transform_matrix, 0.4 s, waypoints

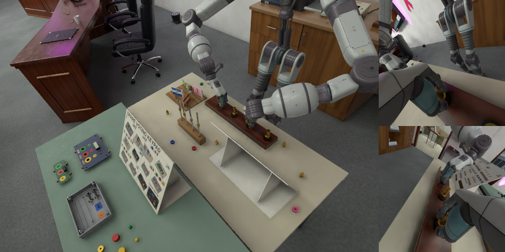R 483 -11 59, 0 -1 -100, 21 98 -1, 19, tips 22 37 153, 34 75 155, 9 76 154. L 480 239 58, 1 -1 -100, 55 84 0, 18, tips 21 -37 153, 35 -76 155, 9 -76 155. Base. Camera 1161 815 1017, -31 -61 -73, -80 58 -14
right matrix: -0.978 0.210 -0.003 0.483 0.210 0.978 -0.011 -0.011 0.001 -0.011 -1.000 0.059; gripper: 0.019; thumb: 0.022 0.037 0.153; index: 0.034 0.075 0.155; middle: 0.009 0.076 0.154
left matrix: -0.837 0.546 0.014 0.480 0.546 0.838 -0.015 0.239 -0.020 -0.005 -1.000 0.058; gripper: 0.018; thumb: 0.021 -0.037 0.153; index: 0.035 -0.076 0.155; middle: 0.009 -0.076 0.155
base: 0.000 0.000 0.000

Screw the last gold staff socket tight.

right matrix: -0.665 0.746 0.005 0.483 0.746 0.665 -0.011 -0.011 -0.011 -0.004 -1.000 0.058; gripper: 0.004; thumb: 0.022 0.047 0.150; index: 0.033 0.068 0.153; middle: 0.009 0.072 0.153
left matrix: -0.363 0.932 0.004 0.480 0.932 0.363 0.001 0.240 0.000 0.004 -1.000 0.059; gripper: 0.004; thumb: 0.023 -0.044 0.151; index: 0.033 -0.069 0.153; middle: 0.009 -0.072 0.153
